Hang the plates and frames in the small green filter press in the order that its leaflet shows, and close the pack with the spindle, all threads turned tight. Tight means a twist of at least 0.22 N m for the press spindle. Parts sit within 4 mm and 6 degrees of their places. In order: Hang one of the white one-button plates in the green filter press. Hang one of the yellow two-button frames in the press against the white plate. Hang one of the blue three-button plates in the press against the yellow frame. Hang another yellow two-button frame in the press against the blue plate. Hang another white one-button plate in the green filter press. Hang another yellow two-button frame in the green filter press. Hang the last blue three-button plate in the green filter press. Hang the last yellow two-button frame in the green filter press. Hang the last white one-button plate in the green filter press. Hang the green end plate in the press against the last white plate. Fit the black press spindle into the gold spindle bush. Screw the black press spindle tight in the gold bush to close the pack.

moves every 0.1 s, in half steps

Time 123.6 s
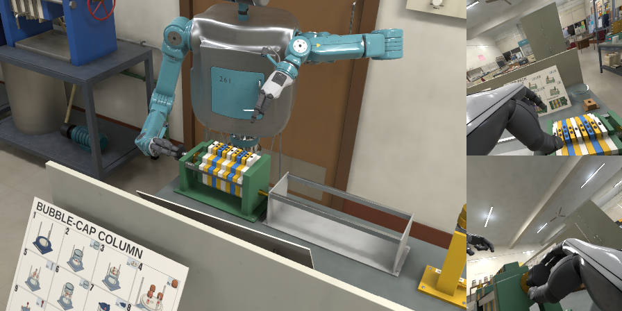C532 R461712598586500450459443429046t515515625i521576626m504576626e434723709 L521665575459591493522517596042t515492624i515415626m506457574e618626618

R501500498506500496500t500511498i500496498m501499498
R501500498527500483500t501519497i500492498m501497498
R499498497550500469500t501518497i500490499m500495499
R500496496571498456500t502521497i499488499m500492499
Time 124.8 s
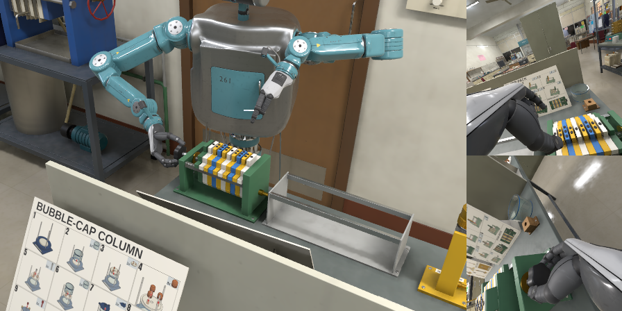C532 R461712597586500450472582451044t516516624i521575625m504576625e385679690 L521666575460591493522517596042t515492624i515415626m506457574e618626618

R501500498557500468500
R501502498557500468500e496468468
R501502498566500463500e508508477
R500504500579498453500
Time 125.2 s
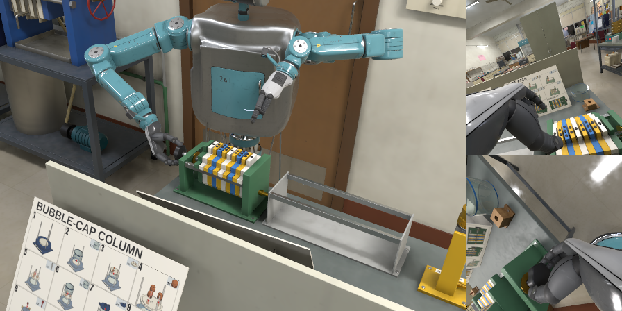C532 R461713597586501449491599486044t516516624i521575625m504576625e384672683 L521666576460591493522517596042t515492624i515415626m506457574e618626618

R502502501592498444500
R502502501598500440500
R502500501594500443500
R504500502583500449500
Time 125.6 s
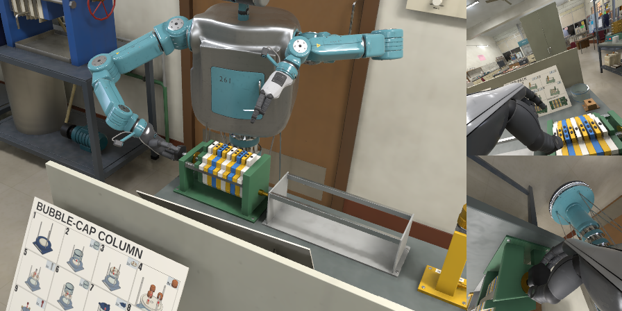C532 R461713597586500449529582550044t516516624i521575625m504576625e389678674 L521666575460591493522517596042t515492624i515415626m506457574e618626618

R502498501562500461500
R502498501532500481500
hold
hold
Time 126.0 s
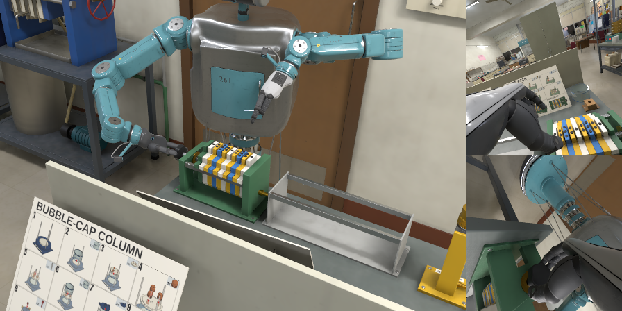C532 R461713597586500449544550575044t517517625i521576625m504576625e393681670 L521665575459591493522517596042t515492624i515415626m506457574e618626618

hold
Rt500513498i500493499m500496499
Rt500502500i500499500m500499500
Rt500499500i500501500m500501500
Rt500498500i500501500m500501500
R500500500497500501500t500498500i500502500m500502500
R500500500494500504500t500498500i500502500m500503500
R501500498474500515500t499494500i499507500m500507500
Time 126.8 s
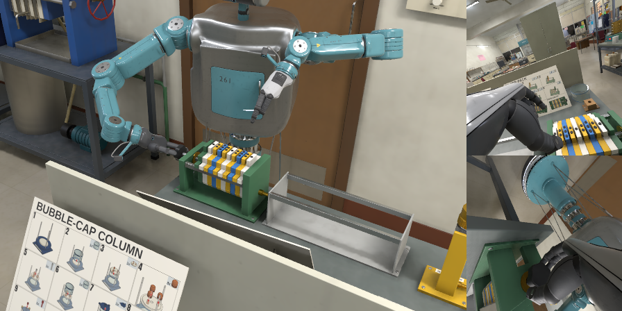C532 R461713597586500450543552574050t518514625i522578625m504578625e393681671 L521665575459591493522517596042t515492624i515415626m506457574e618626618

R501500498451500529500t498495500
R498500499426500545500i500504500
R496500498409500555500t498499500i500501500
R496500498400500560500
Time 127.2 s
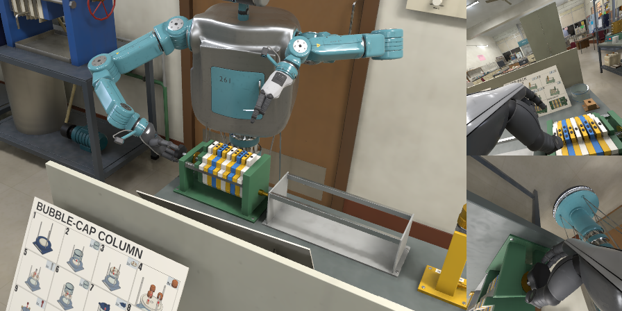C532 R461713597586500450521591536060t516509625i521584625m504584625e387677678 L521665575459591493522517596042t515492624i515415626m506457574e618626618

R498500499403500558500e475470544
R500498500415500551500
R502496501431500540500e494506530
R502498501437500536500e506542537
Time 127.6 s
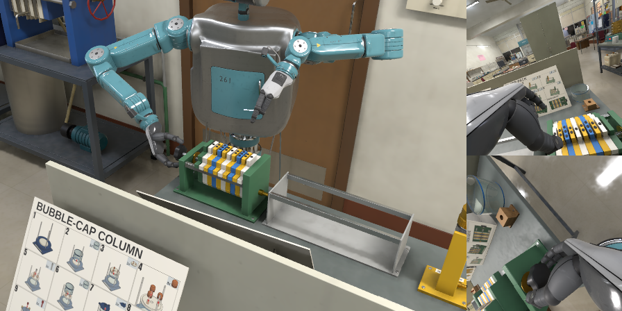C532 R461713597587500450485595474060t515509625i521584625m504584625e384674686 L521666575459591493522517596042t515492624i515415626m506457574e618626618

R500498500436500538500e520572550
R498498499433500539500
R496500500430502542500
R498498499420502544500
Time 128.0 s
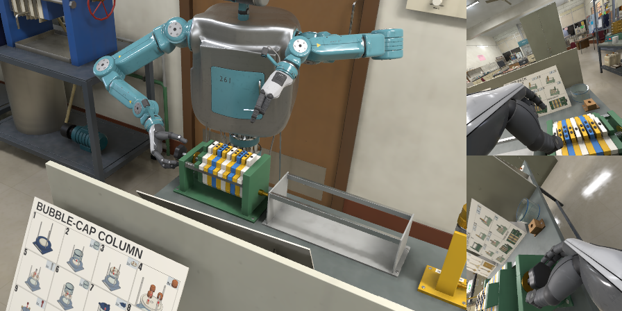C532 R462712597587500451462564433060t515509625i521584625m504584625e389689696 L521665575459591493522517596042t515492624i515415626m506457574e618626618

R501498498411502549500
R500500500405502555500
R497504501401504558500
R497510503410504553500
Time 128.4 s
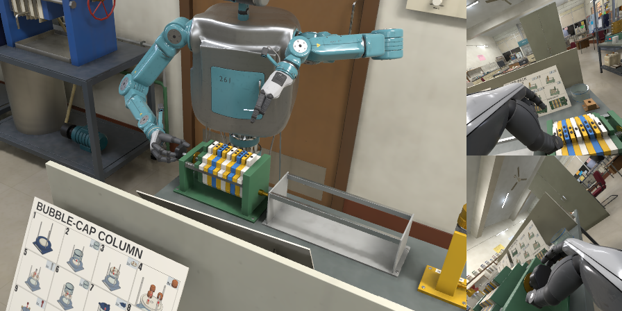C532 R462711597587500451451491413060t515509625i521584625m504584625e411712710 L521665575459591493522517596042t515492624i515415626m506457574e618626618

R499510502424504546500
R500506500448502530500
R500502500477502512500
hold
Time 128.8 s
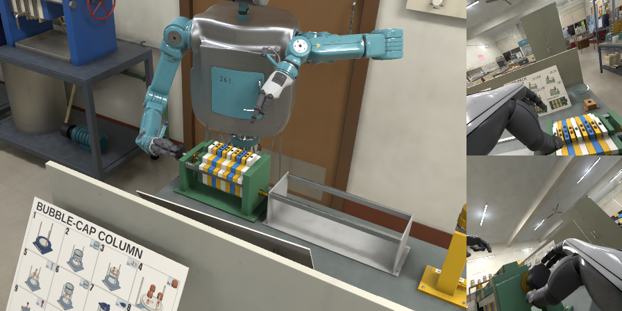C532 R462712597586500450457448426060t515509625i521584625m504584625e428721709 L521666575459591493522517596042t515492624i515415626m506457574e618626618

R500500500500500500500
hold
Rm500499500
Rt500505500i500494500m500494500
Rt500511500i500488500m500488500
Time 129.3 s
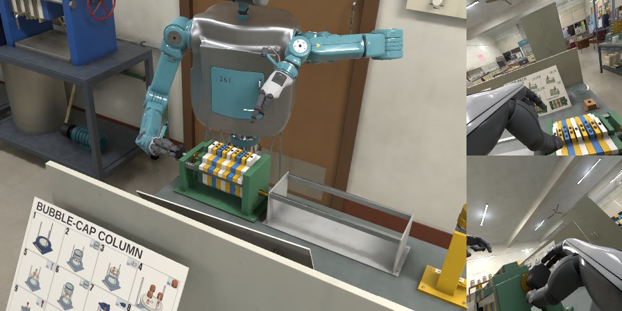C532 R462712597586500450457448426060t515509625i521584625m504584625e428721709 L521665575459591493522517596042t515492624i515415626m506457574e618626618

R500500500501500498500t500511500i500488500m500488500
Rt500506500i500495500m500495500
R500500500503500499500t500503499m500499499
Rt501511498i500494498m500497498
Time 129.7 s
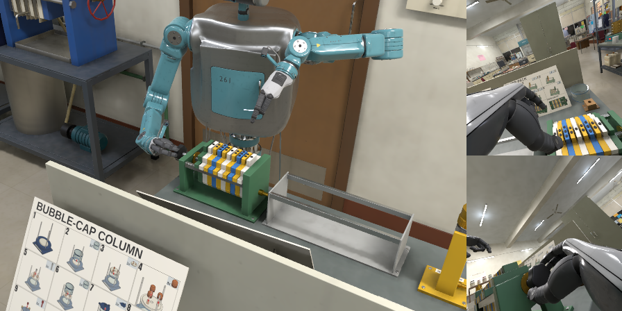C532 R462712597586500450457449426047t515514625i521575626m504576626e427721709 L521665575459591493522517596042t515492624i515415626m506457574e618626618

R501500498517500490500t501518497i500488498m500494498
R499500497539500475500t501520496i500487497m500493498
R499498497565500460500t502521496i499487497m500492498
R500498496585498449500m500492498
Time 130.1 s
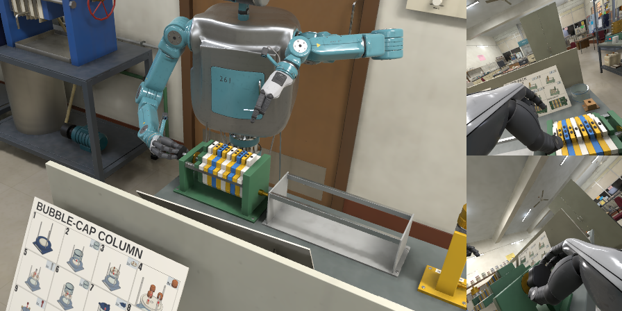C532 R462712597587500450451478416044t514515624i522573625m504575625e417716711 L521665576459591493522517596042t515492624i515415626m506457574e618626618

R502498496596498443500i499488498
R501502498596500443500
R500504500592500448500
R500502500581500454500
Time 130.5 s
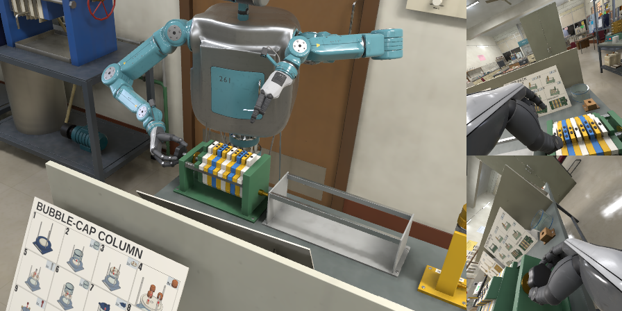C532 R461712597586499450458555428044t514515624i521574625m504575625e391693698 L521665575460591493522517596042t515492624i515415626m506457574e618626618

R500502500572498459500
R500502500569498460500
R500502500569498462500
R500502500567500461500e496476468
